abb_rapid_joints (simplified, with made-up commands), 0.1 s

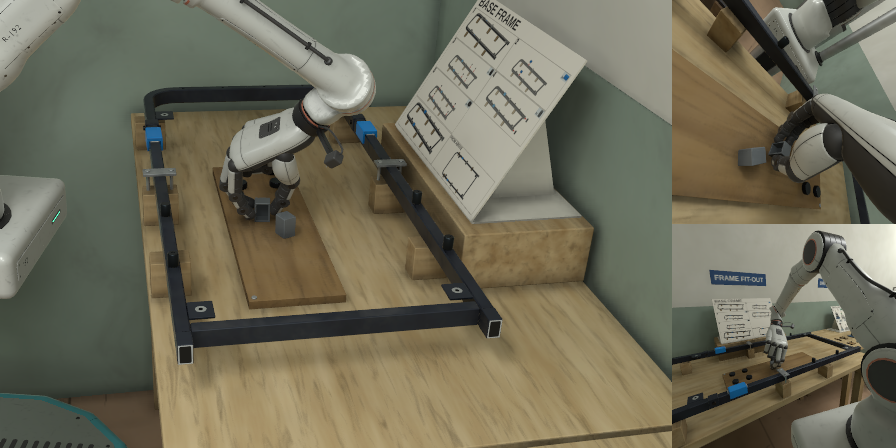R joints -8 38 86 -17 113 137, 534 152 42, 0 34 -94, -100 -3 -1, 21, tips 21 44 176, 34 86 178, 9 88 177, -14 58 84, -30 58 76. Torso joints 430. Base. Camera 671 -1317 764, 0 89 -45, 100 3 6
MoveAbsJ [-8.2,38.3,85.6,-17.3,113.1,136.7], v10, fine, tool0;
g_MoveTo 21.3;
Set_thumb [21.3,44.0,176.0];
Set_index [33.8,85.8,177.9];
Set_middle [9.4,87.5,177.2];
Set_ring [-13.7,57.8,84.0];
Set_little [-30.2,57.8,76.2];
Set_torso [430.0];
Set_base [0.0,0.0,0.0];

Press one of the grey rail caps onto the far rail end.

MoveAbsJ [-8.2,37.4,85.4,-18.1,114.6,136.2], v40, fine, tool0;
g_MoveTo 6.3;
Set_thumb [23.9,64.2,169.6];
Set_index [31.7,73.8,173.9];
Set_middle [8.7,77.8,173.4];
Set_ring [-13.7,58.7,81.0];
Set_little [-29.8,58.7,74.0];
